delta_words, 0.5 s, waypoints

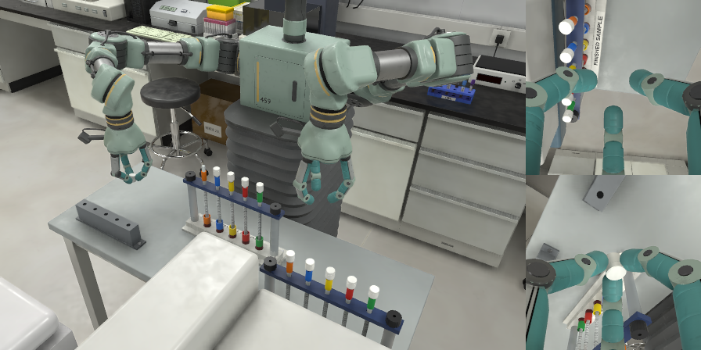R -317 623 892, 0 100 5, 44 -4 90, 12, tips 0 -14 145, 13 7 146, -12 6 145. L 111 492 655, 0 100 0, -13 0 99, 32, tips 0 24 147, 21 -12 147, -21 -12 147. Base. Camera 831, 1 57 82, 100 -1 0

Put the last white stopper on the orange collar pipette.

R right 126 up 56 away 21 tipnear 5 ccw 4 tipleft 3 close 12t500505498i485496492m515499493 L right 0 tipaway 0 close 1t500500500i499500500m500501500 B500500500
